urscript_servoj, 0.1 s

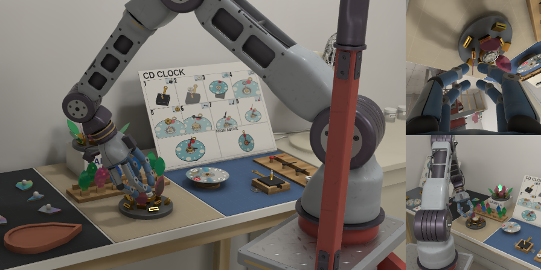R joints -13 48 95 -19 66 96, 748 39 903, -37 -40 -84, 39 -89 25, 14, tips 18 -15 146, 18 15 146, -18 13 147, -18 -14 146. Torso joints 459. Base. Camera -248 1167 1516, 56 -77 -30, -80 -60 4
servoj([-0.2338, 0.8396, 1.6640, -0.3352, 1.1538, 1.6753])
rq_move(227)
set_thumb([0.018, -0.015, 0.146])
set_index([0.018, 0.015, 0.146])
set_middle([-0.018, 0.013, 0.147])
set_ring([-0.018, -0.014, 0.146])
set_torso([0.459])
set_base([0.000, 0.000, 0.0000])

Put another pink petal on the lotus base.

servoj([-0.2402, 0.8230, 1.6287, -0.3229, 1.2045, 1.6387])
rq_move(226)
set_index([0.018, 0.016, 0.146])
set_middle([-0.018, 0.014, 0.147])
set_ring([-0.018, -0.015, 0.146])
